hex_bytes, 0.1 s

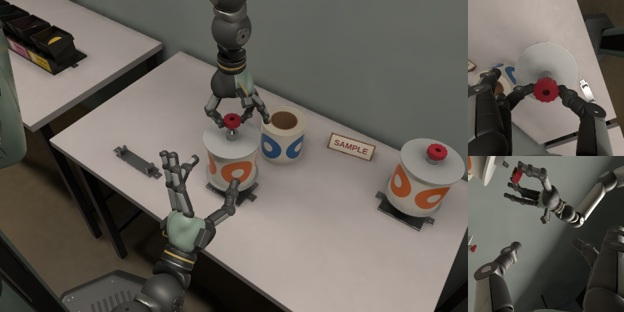R -37 573 461, 37 -42 83, -73 -68 -2, 84, tips 0 -51 145, 23 99 133, 0 50 147, -23 102 129. L -3 625 671, 0 100 -1, -96 0 -30, 33, tips 0 26 144, 23 -78 145, 0 -24 146, -23 -78 145. Base. Camera 1682, 0 75 66, 100 0 0

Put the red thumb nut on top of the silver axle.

80080080080080080054E800800800800800800800800800800800800800800838800800800DB5800800800800800800800800800800800800800800800
